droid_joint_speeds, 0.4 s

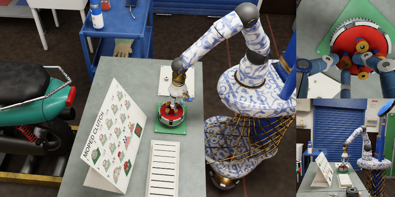R joints -30 28 -21 112 15 43 7, 472 95 104, 0 0 -100, 99 -11 0, 27, tips 0 -21 146, 19 11 146, -19 11 147. Torso joints 507. Base. Camera 735 972 1212, -9 -64 -76, -99 15 -1

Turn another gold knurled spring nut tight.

[0.00, 0.02, 0.00, -0.01, 0.01, 0.00, 0.03, 0.88, 0.000, 0.010, 0.000, -0.009, -0.004, 0.000, 0.012, -0.008, 0.000, 0.000, 0.000, 0.000, 0.000]
